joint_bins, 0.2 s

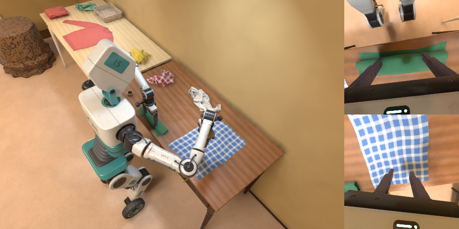R joints 75 67 -60 100 -93 107 51, 441 -386 932, 0 0 -100, -33 -94 0, 50. L joints 100 20 -110 117 -90 71 -86, 340 44 816, 1 0 -100, 3 100 0, 128. Torso joints 303. Base. Camera -216 -845 2118, 42 49 -77, 78 -62 3

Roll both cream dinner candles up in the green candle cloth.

128 128 128 128 128 128 128 100 128 128 128 128 128 128 129 255 128 128 128 128
